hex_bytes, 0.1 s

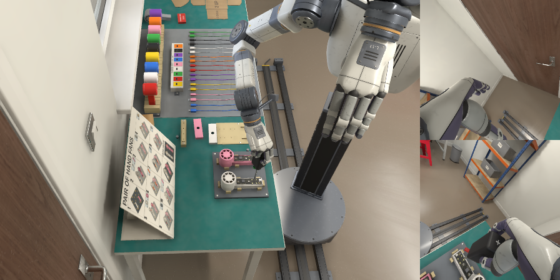R 206 1103 767, 2 100 1, 47 0 -88, 36, tips 15 21 124, 23 71 125, 6 72 125, -10 43 55, -22 41 51. L 242 508 453, 0 100 0, 41 0 91, 96, tips 15 12 123, 21 -106 124, 4 -106 125, -13 -107 122, -28 -104 102. Base. Camera 1342, 2 80 60, 100 -2 0

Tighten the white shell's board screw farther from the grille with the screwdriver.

83081280F7EF7FF895C9C800800800800800800800800800800800800800800800800800800800800800000800800800800800800800800800800800800800800800800800800
